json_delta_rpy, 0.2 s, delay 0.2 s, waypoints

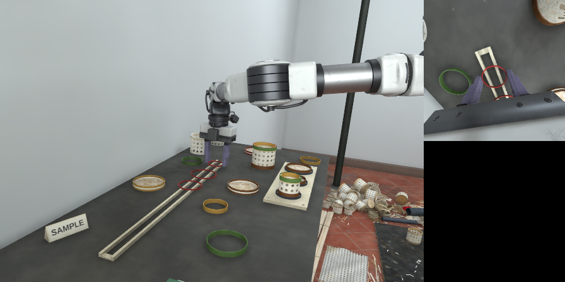R 790 -165 25, 0 0 -100, -100 9 0, 53. Base. Camera 438 802 357, 35 -90 -25, -93 -37 5

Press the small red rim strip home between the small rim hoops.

{"arm": {"position": {"x": -49.7, "y": 25.1, "z": 33.9}, "rotation": {"roll": -0.3, "pitch": 0.3, "yaw": 0.1}, "grip": 0.45}, "base": {"forward": 0.6, "left": -0.5, "turn_left": 0.0}}
